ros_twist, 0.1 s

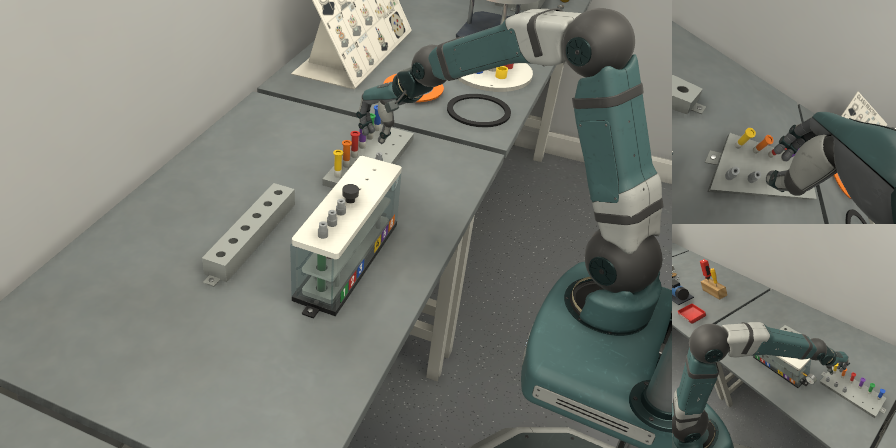R 605 -203 129, 6 -3 -100, 93 -37 7, 25, tips 15 27 124, 24 67 125, 7 67 125. Base. Camera 24 1015 938, 38 -69 -62, -87 -49 2

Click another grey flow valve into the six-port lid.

twist: {linear: {x: 0.033, y: -0.148, z: -0.165}, angular: {x: 0.01, y: 0.03, z: -0.19}}
gripper: {position: 0.025}
thumb: {thumb_x: 0.000, thumb_y: 0.000, thumb_z: 0.000}
index: {index_x: 0.000, index_y: 0.000, index_z: 0.000}
middle: {middle_x: 0.000, middle_y: 0.000, middle_z: 0.000}
cmd_vel: {linear: {x: 0.000, y: 0.000}, angular: {z: 0.00}}
